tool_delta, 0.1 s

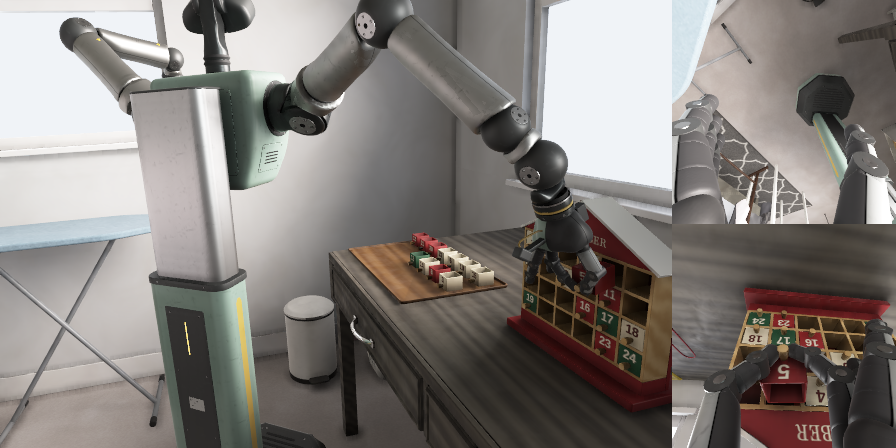R 402 316 749, 38 92 12, -40 5 91, 7, tips 0 -14 144, 23 87 141, 0 11 146, -23 77 145. L -558 106 1668, 0 100 0, 91 0 -40, 126, tips 0 76 145, 23 -74 147, 0 -74 147, -23 -74 147. Base. Camera 1303, -1 24 97, 100 5 0

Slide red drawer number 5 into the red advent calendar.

R493498503500499500493t500510496i500500500m500485493r500500500 L500500500 B500500500
